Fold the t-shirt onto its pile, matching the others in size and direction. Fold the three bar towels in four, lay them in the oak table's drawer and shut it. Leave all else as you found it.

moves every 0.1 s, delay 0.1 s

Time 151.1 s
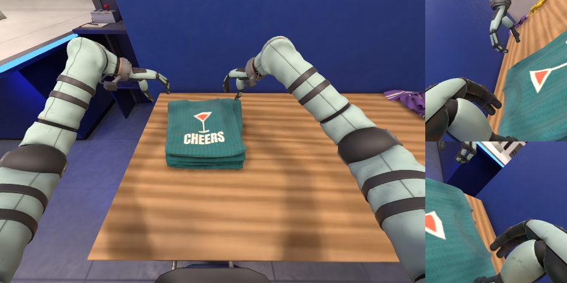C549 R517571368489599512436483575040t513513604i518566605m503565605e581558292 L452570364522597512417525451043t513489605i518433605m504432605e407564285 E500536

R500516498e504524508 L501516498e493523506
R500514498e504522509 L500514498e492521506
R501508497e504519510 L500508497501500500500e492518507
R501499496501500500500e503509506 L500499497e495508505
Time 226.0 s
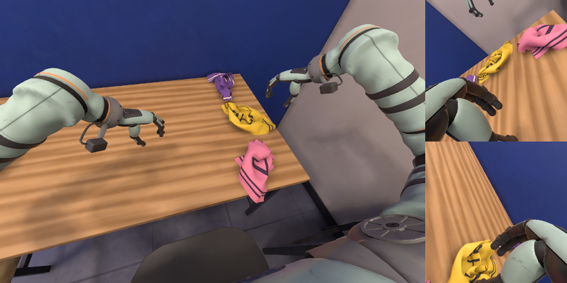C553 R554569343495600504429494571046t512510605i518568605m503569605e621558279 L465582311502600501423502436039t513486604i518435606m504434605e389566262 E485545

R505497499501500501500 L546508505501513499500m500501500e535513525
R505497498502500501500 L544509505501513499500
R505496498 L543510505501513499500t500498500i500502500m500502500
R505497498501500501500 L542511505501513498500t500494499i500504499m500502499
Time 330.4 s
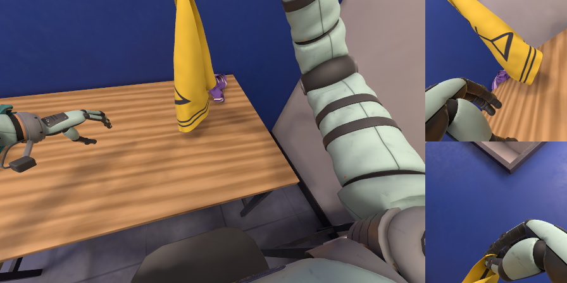C553 R482504355462582542444443560000t514541602i519546605m504545604e560536318 L423581314520594528446534423044t512489604i518433605m503433605e371568221 E485545

hold
hold
hold
hold
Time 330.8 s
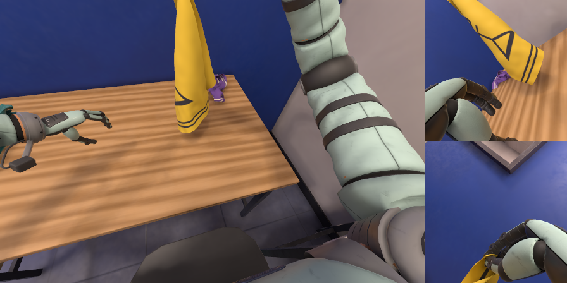C553 R482504355462582542444443560000t514541602i519546605m504545604e560536318 L423581314520594528446534423044t512489604i518433605m503433605e371568221 E485545

hold
hold
hold
hold
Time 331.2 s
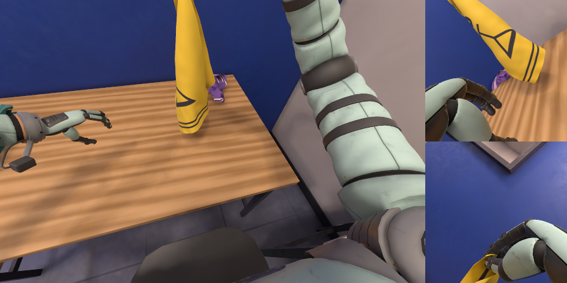C553 R482504355462582542444443560000t514541602i519546605m504545604e560536318 L423581314520594528446534423044t512489604i518433605m503433605e371568221 E485545

hold
hold
hold
hold
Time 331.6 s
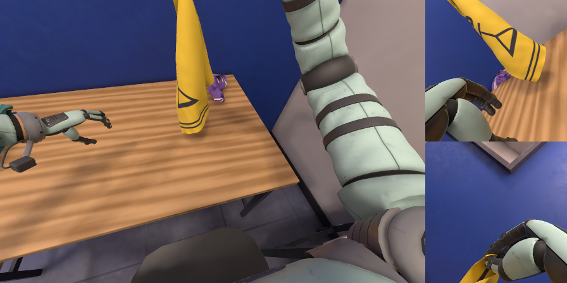C553 R482504355462582542444443560000t514541602i519546605m504545604e560536318 L423581314520594528446534423044t512489604i518433605m503433605e371568221 E485545

hold
hold
hold
hold
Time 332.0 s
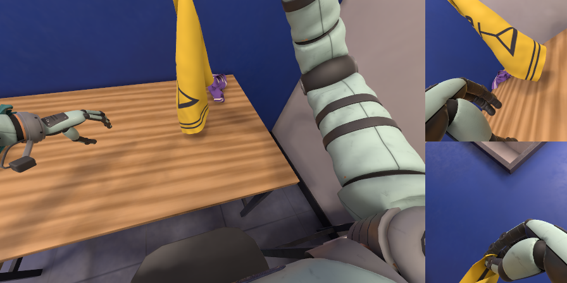C553 R482504355462582542444443560000t514541602i519546605m504545604e560536318 L423581314520594528446534423044t512489604i518433605m503433605e371568221 E485545

hold
hold
hold
hold
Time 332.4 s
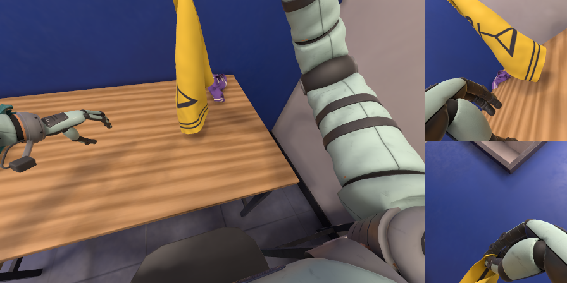C553 R482504355462582542444443560000t514541602i519546605m504545604e560536318 L423581314520594528446534423044t512489604i518433605m503433605e371568221 E485545

hold
hold
hold
hold
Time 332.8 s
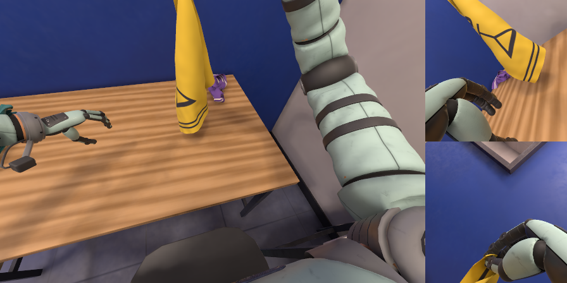C553 R482504355462582542444443560000t514541602i519546605m504545604e560536318 L423581314520594528446534423044t512489604i518433605m503433605e371568221 E485545

hold
hold
hold
R498498496500497501500 L496498499e501503500
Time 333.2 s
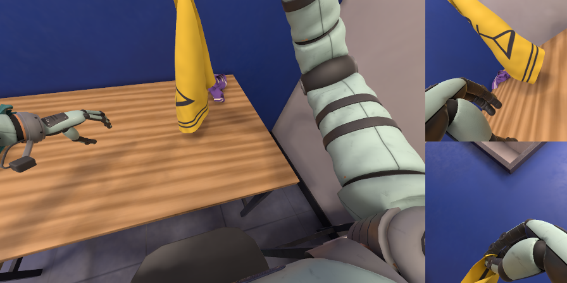C553 R482504355462582542444443560000t514541602i519546605m504545604e560536318 L423581314520594528446534423044t512489604i518433605m503433605e371568221 E485545

R494498493500494502500 L492498498499499501500e500502498
R491499492501492502500 L489499498e499498497
R489499491501491502500 L487498498499498501500e498496496
R487499490501491502500 L486498497499498501500
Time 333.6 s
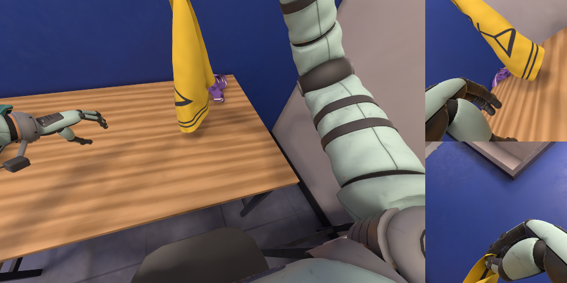C553 R478504353456581539440441554000t514541602i519546605m504545604e558539318 L419581313519594527447533422044t512489604i518433605m503433605e370567219 E485545

R485499489501490502500 L485499497498498502500
R483498488501489502500 L484498498498498502500
R482498488502488502500 L483498498499498501500
R480499487502488503500 L481498497498498501500
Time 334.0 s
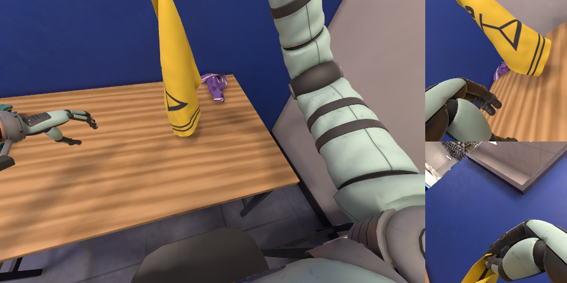C553 R470503348448579533434439543000t514541602i519546605m504545604e554540318 L412581312516595525449530419044t512489604i518433605m503433605e369565216 E485545

R479499486501488503500 L481498497498498501500
R477499486501487503500 L481498497498497502500
R476499486502486503500 L480499497498497502500
R476499485502487503500 L481499497498497501500
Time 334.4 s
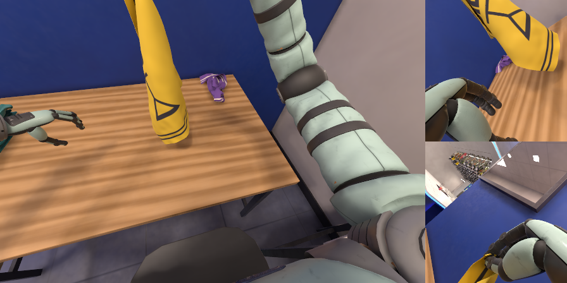C553 R460504342440576524429435528000t514541602i519546605m504545604e546543317 L402581311514596523452527417044t512489604i518433605m503433605e368562213 E485545

R476499485501487502500 L481499498498496501500
R475499486500488502500 L481499498498495502500
R474500486500488502500 L481500497498495502500
R474500485500489502500 L482500497498495501500
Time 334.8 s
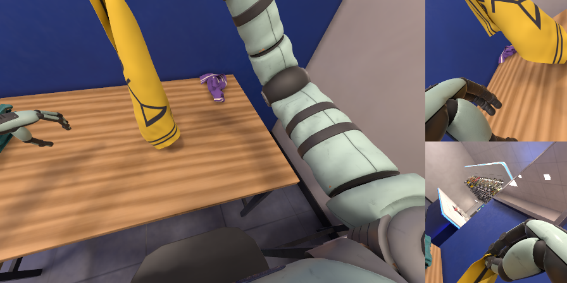C553 R448504336434574512427433514000t514541602i519546605m504545604e537543316 L393582311511597521457523413044t512489604i518433605m503433605e368560211 E485545

R473500485500489502500 L482500497498496501500
R474501487500490502500 L483500497498496501500
R475502487501491502500 L485500498499496501500
R477502487501491502500 L487500498499496501500
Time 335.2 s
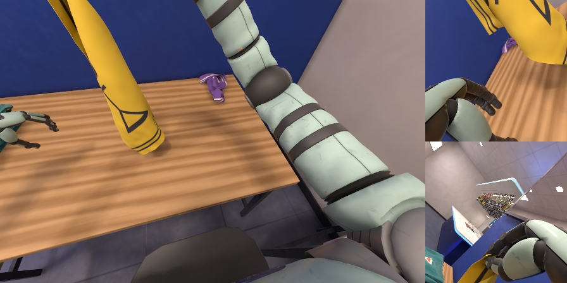C553 R435505330431573501427431501000t514541602i519546605m504545604e527542312 L385583310509598518462520410044t512489604i518433605m503433605e368558210 E485545

R479501488500492502500e484493493 L488501498498497501500t501501500i500499500m500499500
R481500490500493501500e489489494 L489501498498497501500
R485500492500494501500e491489495 L491499498
R492500495 L495499498500499501500m500499500
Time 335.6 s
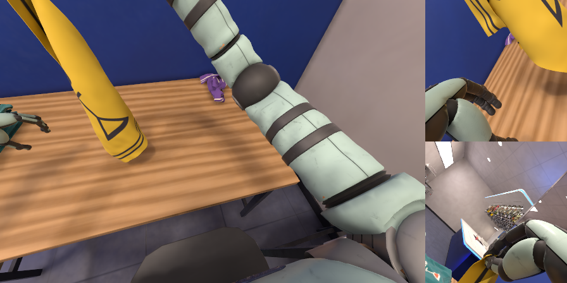C553 R425506325430571493429430492000t514541602i519546605m504545604e522538310 L379584309507598516466518408045t513490604i518432605m503432605e368557209 E485545

hold
L502498499
hold
hold
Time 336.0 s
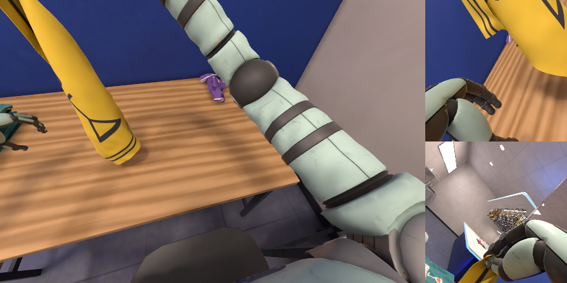C553 R423506324430571492429430491000t514541602i519546605m504545604e522538309 L378584309506598517466518407045t513490604i518432605m503431605e368557209 E485545

R502498498
hold
hold
hold
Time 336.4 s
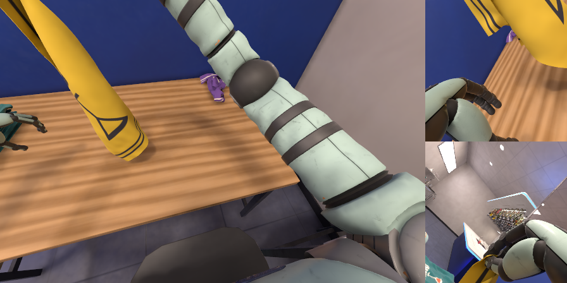C553 R423506324430571492429430492000t514541602i519546605m504545604e522538309 L378584309506598517466518407045t513490604i518432605m503431605e368557209 E485545

hold
hold
hold
hold
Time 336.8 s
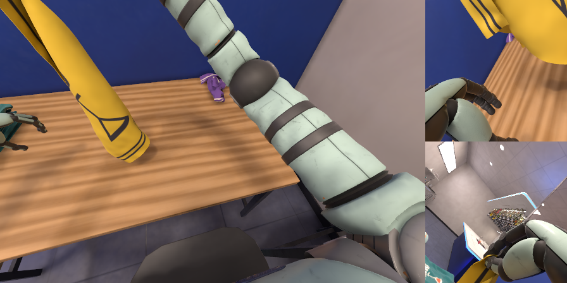C553 R423506324430571492429430492000t514541602i519546605m504545604e522538309 L378584309506598516466518407045t513490604i518432605m503431605e368557209 E485545

hold
hold
hold
hold
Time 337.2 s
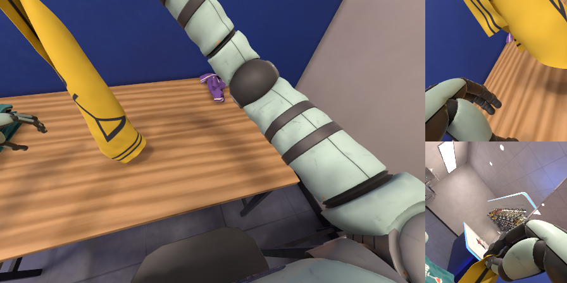C553 R423506324430571492429430491000t514541602i519546605m504545604e522538309 L378584309506598517466518407045t513490604i518432605m503431605e368557209 E485545

hold
hold
hold
hold
